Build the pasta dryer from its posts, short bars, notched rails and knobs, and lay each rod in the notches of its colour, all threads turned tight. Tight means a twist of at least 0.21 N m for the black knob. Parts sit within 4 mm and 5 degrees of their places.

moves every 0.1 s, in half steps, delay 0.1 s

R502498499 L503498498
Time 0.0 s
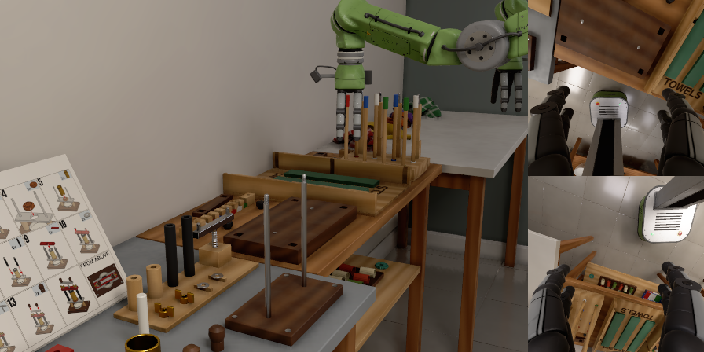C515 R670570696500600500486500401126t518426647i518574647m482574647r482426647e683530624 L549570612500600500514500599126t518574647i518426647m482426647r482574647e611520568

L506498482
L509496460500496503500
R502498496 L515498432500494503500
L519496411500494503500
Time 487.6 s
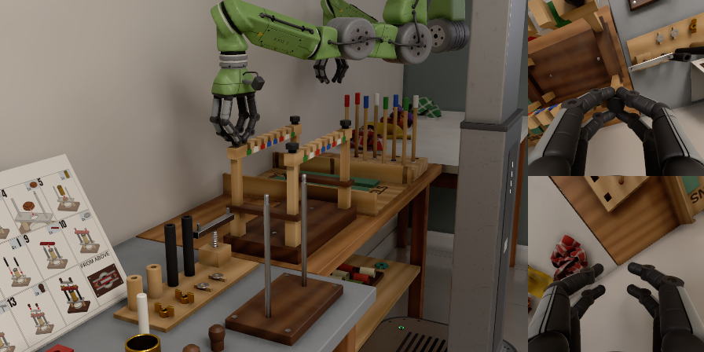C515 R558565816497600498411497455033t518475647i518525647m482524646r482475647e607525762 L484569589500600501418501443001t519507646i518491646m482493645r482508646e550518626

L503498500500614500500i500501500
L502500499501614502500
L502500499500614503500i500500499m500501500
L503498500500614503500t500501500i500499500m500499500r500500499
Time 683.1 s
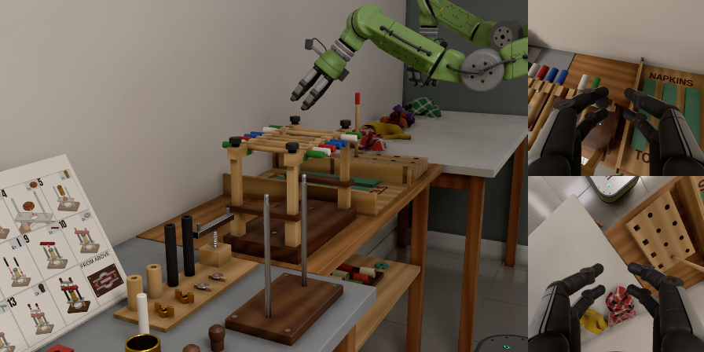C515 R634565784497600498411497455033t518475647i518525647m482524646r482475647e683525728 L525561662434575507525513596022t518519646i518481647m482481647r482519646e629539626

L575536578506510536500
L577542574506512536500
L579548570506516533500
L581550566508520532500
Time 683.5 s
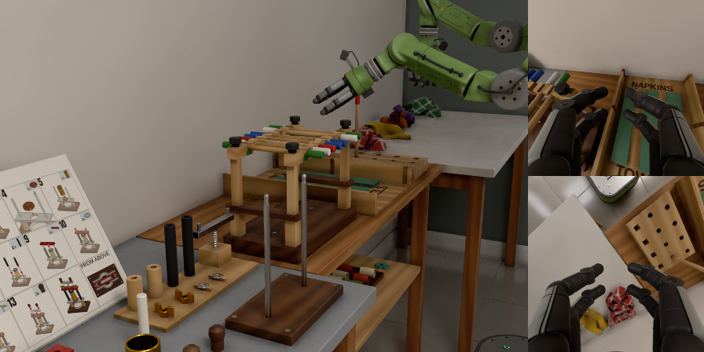C515 R634565784497600498411496455033t518475646i518525647m482524646r482475647e683525729 L541567679418555515528515595023t518519646i518481647m482481647r482519646e648550622

L579550565509524531500
L577548564511526530500r500501500
L572546568511526527500
L568542573513528526500
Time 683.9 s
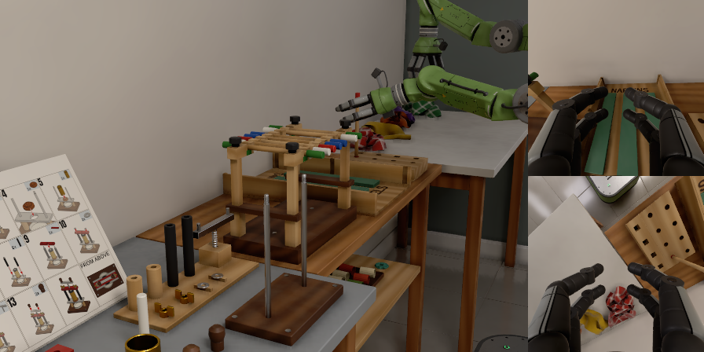C515 R634565784497600498411496455033t518475646i518525647m482524646r482475647e683525729 L558576693412534533540516590023t518520646i518481647m482481647r482519646e659556613

L561536577515530522500
L558536579515532519500
L555534579516534518500
L552536579518534516500
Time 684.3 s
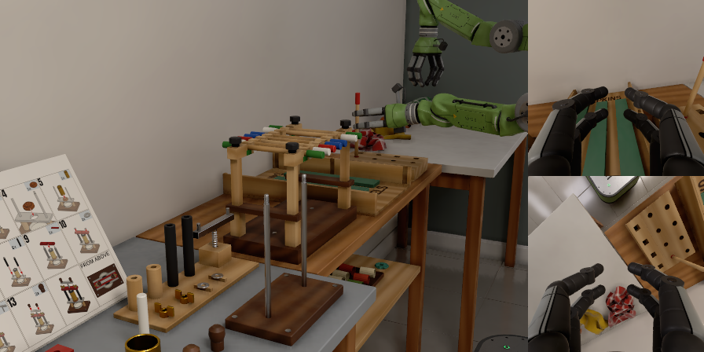C515 R634565784497600498411496455033t518475646i518525647m482524646r482475647e683525729 L571583711417516554556515582023t518520646i518481647m482481647r482520647e661561611

L547534575517532512500
L540532570516530508500i500499500m500499500
L537532575515528503500
L538532587513530497500
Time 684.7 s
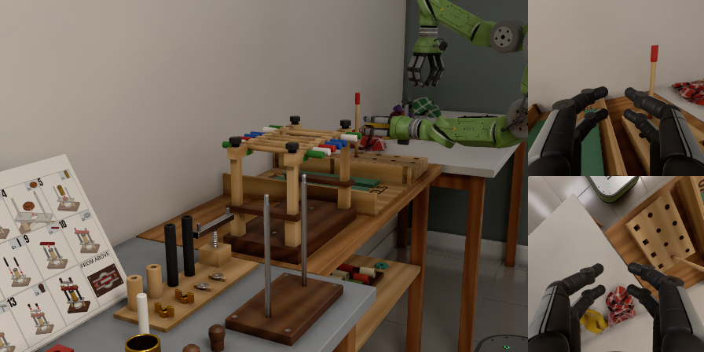C515 R634565784497600498411496455033t518475647i518525647m482524646r482475647e683525729 L581590727430503572572511569023t518520646i518480647m482481647r482520647e658566615

L526526591511528491500
L510520587508526488500
L495510571505520491500
L484502551503510495500
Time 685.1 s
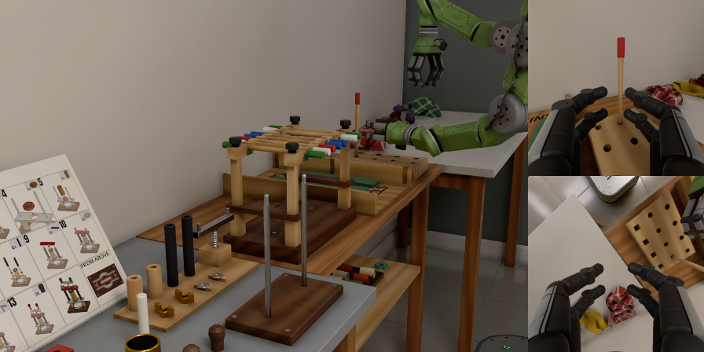C515 R634565784497600498411496455033t518475646i518525647m482524646r482475647e683525729 L586596746445500584584502555024t518520646i518480647m482480647r482520647e652565628

L484498528502504496500
L492496512
L498498501
hold
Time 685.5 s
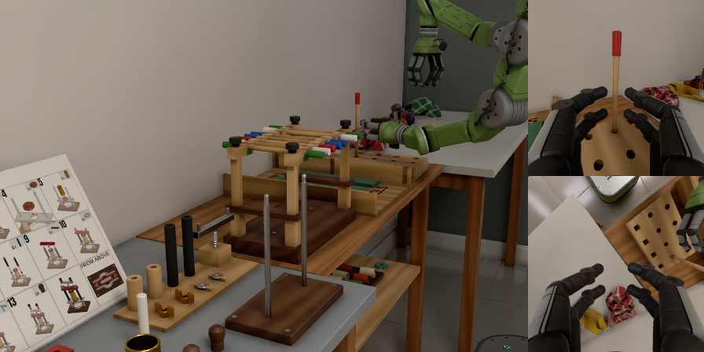C515 R634565784497600498411496455033t518475646i518525647m482524646r482475647e683525728 L583596752448500585585500552024t518520646i518480647m482480647r482520647e647563636

hold
hold
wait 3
L499498496
L498498494
